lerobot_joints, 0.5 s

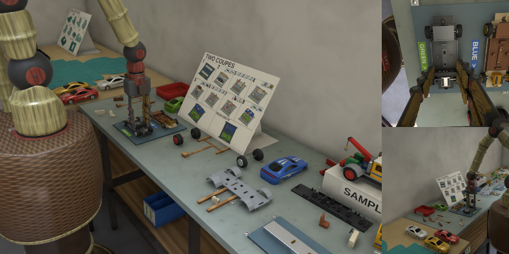R joints 0 -6 45 117 0 24 90, 387 0 53, 0 0 -100, 100 1 0, 45. Torso joints 192. Base. Camera -158 -1096 647, 52 72 -46, 81 -58 1
{"j1.pos": 0.0, "j2.pos": -6.0, "j3.pos": 45.0, "j4.pos": 117.2, "j5.pos": -0.2, "j6.pos": 23.5, "j7.pos": 89.7, "grip.pos": 34, "t1.pos": 192.4, "forward.pos": 0.0, "left.pos": 0.0, "turn_left.pos": 0.0}

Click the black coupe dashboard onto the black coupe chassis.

{"j1.pos": 0.0, "j2.pos": -5.3, "j3.pos": 45.6, "j4.pos": 116.9, "j5.pos": -0.4, "j6.pos": 22.5, "j7.pos": 89.9, "grip.pos": 20, "t1.pos": 192.3, "forward.pos": 0.1, "left.pos": 0.0, "turn_left.pos": 0.0}
